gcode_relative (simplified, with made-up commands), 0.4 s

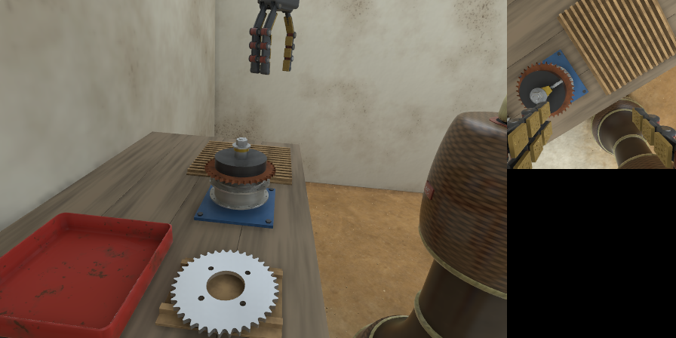R 612 55 307, -1 -1 -100, -33 -94 1, 104. Camera 465 744 356, 23 -89 -40, -96 -28 6

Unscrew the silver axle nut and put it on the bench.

G91 G1 X1.9 Y91.1 Z-6.6 A-0.2 B0.4 C-5.0 S97.2
